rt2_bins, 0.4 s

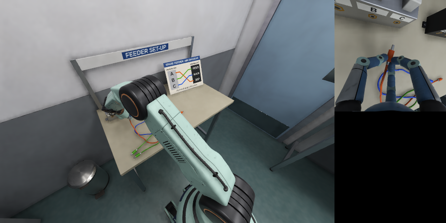R 653 69 76, 38 -33 -86, -42 -90 16, 7, tips 0 -14 146, 4 8 144, -7 8 144. Base. Camera 38 163 682, 57 -41 -71, -58 -81 0

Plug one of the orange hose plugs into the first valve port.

0 152 192 114 128 118 174 219 128 130 126 126 126 125 130 127 125 128 128 128
